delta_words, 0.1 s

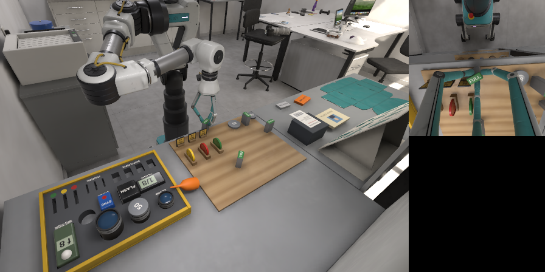R 34 540 725, 0 100 0, 100 0 -1, 19, tips 0 -14 198, 13 9 198, -15 10 199. Base. Camera 598, 3 65 76, 100 -5 0

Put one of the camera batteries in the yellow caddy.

R up 13 close 15t500517493i478487491m522485490 B500500500
